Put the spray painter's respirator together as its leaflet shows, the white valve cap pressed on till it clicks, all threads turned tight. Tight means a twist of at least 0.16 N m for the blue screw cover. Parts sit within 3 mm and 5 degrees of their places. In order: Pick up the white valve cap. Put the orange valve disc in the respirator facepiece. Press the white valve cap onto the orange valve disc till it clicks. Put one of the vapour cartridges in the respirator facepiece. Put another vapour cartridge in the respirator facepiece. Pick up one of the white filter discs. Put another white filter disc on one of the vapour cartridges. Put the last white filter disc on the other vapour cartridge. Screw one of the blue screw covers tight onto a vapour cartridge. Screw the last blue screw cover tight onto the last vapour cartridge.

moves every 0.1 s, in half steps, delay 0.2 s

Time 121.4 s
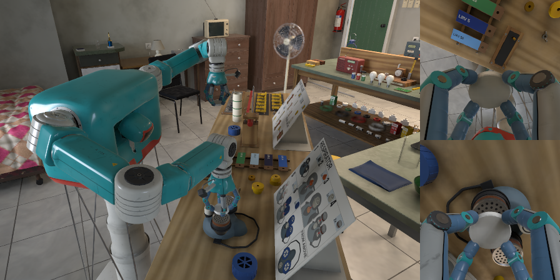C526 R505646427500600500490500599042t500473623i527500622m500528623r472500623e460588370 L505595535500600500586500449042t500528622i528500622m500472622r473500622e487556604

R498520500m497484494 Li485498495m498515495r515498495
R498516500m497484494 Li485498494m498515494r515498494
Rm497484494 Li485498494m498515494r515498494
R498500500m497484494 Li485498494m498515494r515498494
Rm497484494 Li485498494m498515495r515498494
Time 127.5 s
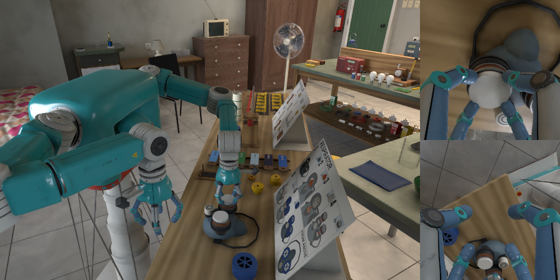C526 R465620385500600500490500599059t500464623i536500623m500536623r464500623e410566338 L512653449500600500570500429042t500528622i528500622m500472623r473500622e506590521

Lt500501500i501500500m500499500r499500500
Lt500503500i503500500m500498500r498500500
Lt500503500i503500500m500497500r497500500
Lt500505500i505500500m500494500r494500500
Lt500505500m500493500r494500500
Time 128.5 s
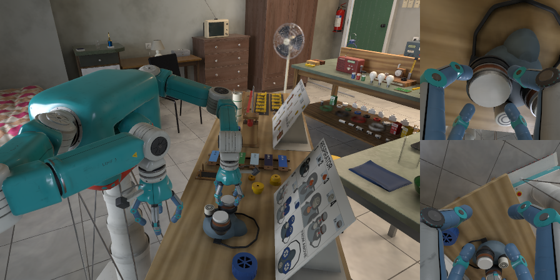C526 R465620385500600500490500599059t500464623i536500623m500536623r464500623e410566338 L512653449499600500570500429058t500536623i535500623m500464623r464500623e506590521

R519510504500494500500t500493500i507500500m500507500r493500500 L498468500
R543524507500486500500t500487500i513500500m500513500r487500500 L498438500
R562536511500480500500 L500414502
R577542513500476498500i507500500m500507500r493500500e568536517 L501398504502500500500
R584546516500472498500 L498392511
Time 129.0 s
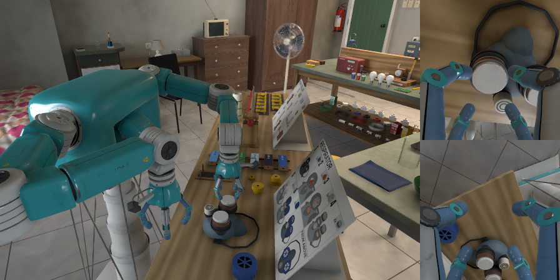C526 R470623385499600500485500599071t500458623i542500623m500542623r458500623e415570339 L512646449500600500570500429058t500536623i536500623m500464623r464500623e507587521

R584548516500472498500 L496396526
R584550516500472498500 L494418557
R586550515500472498500 L491446586500500500500
R586548515500472498500 L489472603
R586548515500474498500 L488490609
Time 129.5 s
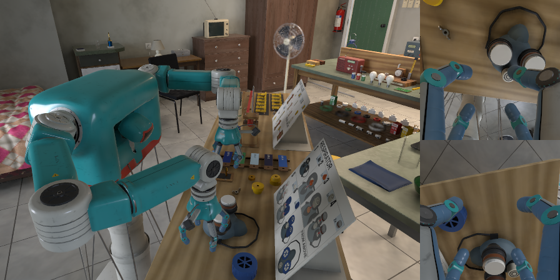C526 R495638389499600500458500591084t500451623i548500623m500548623r452500623e435581346 L512619458500600500570500429058t500536623i536500623m500464623r464500623e510573528

R583548514500474498500 L488498609
R577546513500474498500 L488498609
R554544510502482498500 L488498609502500500500
R528540506502492498500 L488498609
R510524500500496498500 L486498610
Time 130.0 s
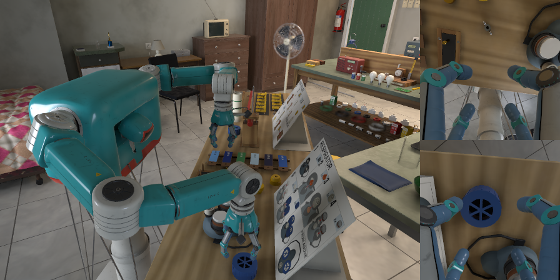C526 R517652393499600500437500577084t500451623i548500623m500548623r452500623e452590361 L509617488500600500570500429058t500536623i536500623m500464623r464500623e512572557

L486498610
L488498607
L490498599500500500500
R498498500 L491508576
L493518549
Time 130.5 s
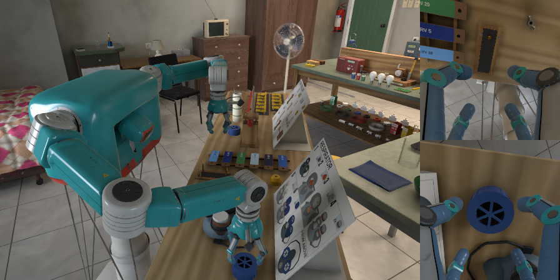C526 R520657393500600500434500575084t500451623i548500623m500548623r452500623e454593365 L506617518500600500570500429058t500536623i536500623m500464623r464500623e502570587

L497512523
hold
R498496500
hold
R498500500 L498498500
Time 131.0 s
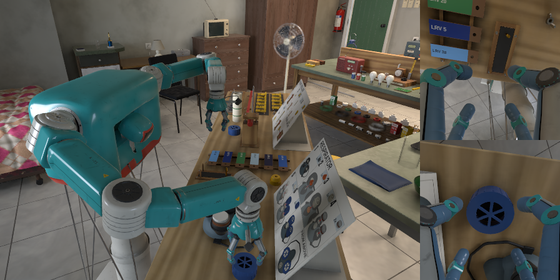C526 R520657393500600500434500576084t500451623i548500623m500548623r452500623e454593365 L505620527500600500570500429058t500536623i536500623m500464623r464500623e494569599

R498516498
R497532497
R499534496
R500528498500500498500
R498524498
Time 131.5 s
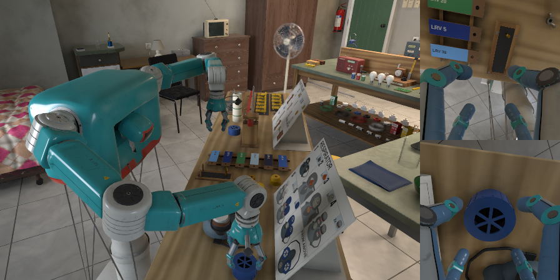C526 R520662393500600500434500576084t500451623i548500623m500548623r452500623e454595365 L505620527500600500570500429058t500536623i536500623m500464623r464500623e494569599

R498520500
R498510500
hold
hold
Rt500505500i496500500m500496500r504500500
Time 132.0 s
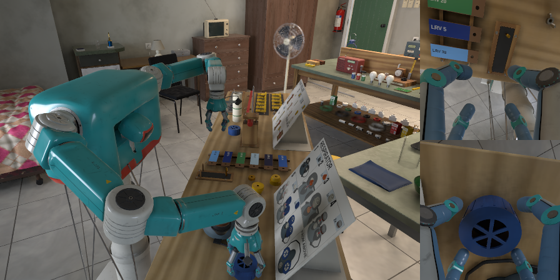C526 R520667393500600500434501575084t500451623i548500623m500548623r452500623e454598366 L505620527500600500570500429058t500536623i536500623m500464623r464500623e494569599

Rt500508500i492500500m500493500r507500500
Ri489500499m500490499r510500499
Rt500502500i497500500m500497500r503500500
Rt500505500i496500500m500495500r505500500
Rt500509498i488500498m500488498r512500498
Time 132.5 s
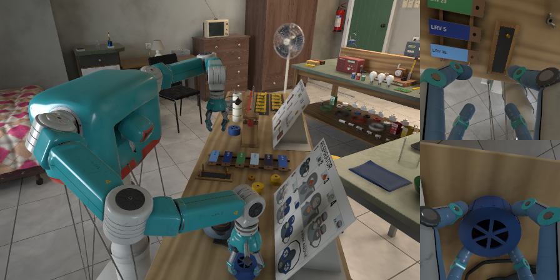C526 R520667393500600500434501575069t500458623i540500623m500541623r459500623e454598366 L505620527500600500570500429058t500536623i536500623m500464623r464500623e494569599

Rt500518496i475500493m500475493r525500493
Rt500522493i468500489m500468489r532500489
Rt500519495i472500491m500472491r528500491
Rt500516496i476500493m500476493r524500493
Rt500514496i479500494m500479494r521500494
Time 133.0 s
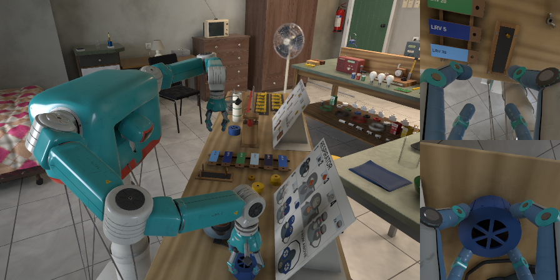C526 R520667393500600500434501576064t500462623i538500622m500538623r461500622e454598366 L505620527500600500570500429058t500536623i536500623m500464623r464500623e494569599

Rt500512497i481500495m500481495r519500495
Rt500511498i482500496m500482496r518500496
R498494502i483500496m500483496r517500496
R498474500t500511498
R500448500r516500497e499468488
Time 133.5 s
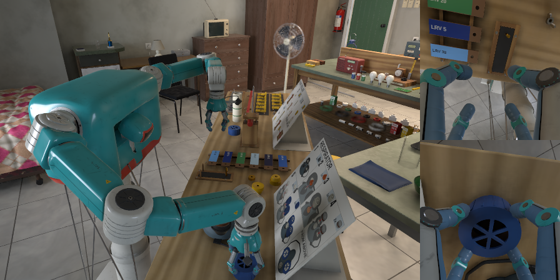C526 R519667393500600500434501576064t500461623i538500623m500539623r461500623e454598366 L505620527500600500570500429058t500536623i536500623m500464623r464500623e494569599

R500424500m500484497
R497410503500498500500i484500497
R491406514500486500500
R485412526500470500500
R479434542500454500500
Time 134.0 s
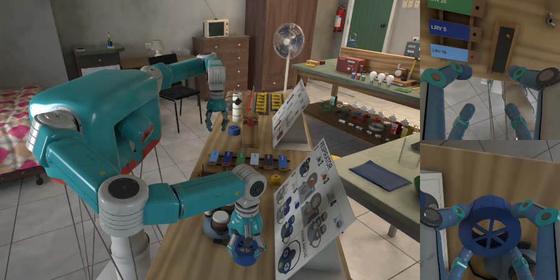C526 R520652393501600500434501575065t500461623i538500623m500539623r461500623e454590363 L505620527500600500570500429058t500536623i536500623m500464623r464500623e494569599

R474460557500442502500
R473478562500436500500
R471490562500436500500
R471496562500436500500t500510498
R471496562502436500500e514496515
